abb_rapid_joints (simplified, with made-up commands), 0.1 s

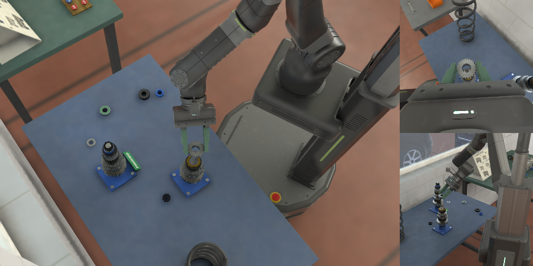R joints -53 35 99 61 50 64, 232 422 268, -40 58 -71, 82 57 0, 46. Torso joints 429. Base. Camera 85 864 1397, 13 -39 -91, -89 -46 7
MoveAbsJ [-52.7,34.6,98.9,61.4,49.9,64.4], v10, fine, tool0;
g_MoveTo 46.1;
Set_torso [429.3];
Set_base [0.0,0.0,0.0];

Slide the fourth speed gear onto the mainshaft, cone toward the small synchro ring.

MoveAbsJ [-52.5,35.8,99.0,62.4,49.4,62.8], v50, fine, tool0;
g_MoveTo 32.4;
